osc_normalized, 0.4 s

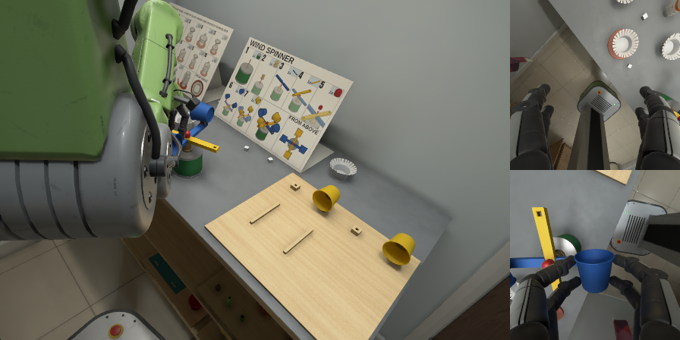R 379 75 148, 0 0 -100, -98 -20 0, 52, tips 19 -34 146, 18 34 147, -18 30 146, -18 -30 146. L 374 395 233, 0 0 -100, 64 -77 0, 126, tips 18 74 147, 18 -74 147, -18 -74 147, -18 74 147. Base. Camera -10 -399 568, 67 38 -63, 57 -81 12

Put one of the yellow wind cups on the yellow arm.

[0.000, 0.000, 0.000, 0.000, 0.000, 0.000, -0.17, 0.000, -0.041, 0.000, 0.000, 0.045, 0.000, 0.000, 0.059, -0.002, 0.000, -0.060, -0.002, 0.000, 0.000, 0.000, 0.000, 0.000, 0.000, -1.00, 0.000, 0.000, 0.000, 0.000, 0.000, 0.000, 0.000, 0.000, 0.000, 0.000, 0.000, 0.000, 0.000, 0.000, 0.000]
